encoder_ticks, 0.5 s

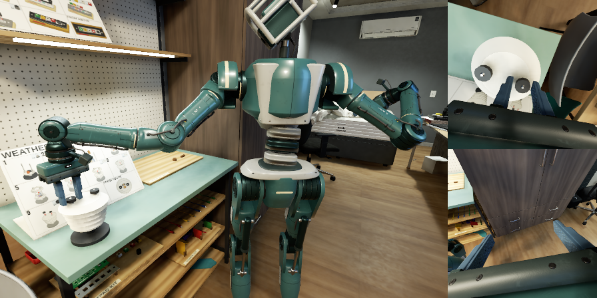R joints -42 41 79 114 113 -89 116, 265 -489 342, 70 48 -53, 66 -72 22, 110. L joints -52 31 114 56 -143 102 132, -252 687 154, 0 0 -100, -85 53 0, 34. Torso joints 489. Base. Camera -868 270 504, 95 -5 -31, -5 -100 1
1571,2514,2942,3340,3337,1039,3367,110,1456,2403,3344,2685,423,3211,3545,34,489,0,0,2048

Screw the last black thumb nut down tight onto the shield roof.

1571,2514,2942,3340,3337,1039,3367,110,1453,2403,3343,2682,426,3209,3534,0,489,0,0,2048
